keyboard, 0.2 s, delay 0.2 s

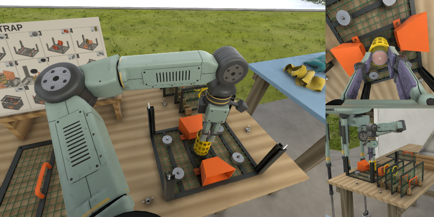R 149 422 325, 0 100 0, -11 0 -99, 34. Base. Head -24 44. Camera 549, 0 69 72, 100 0 0

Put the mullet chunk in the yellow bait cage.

> z15
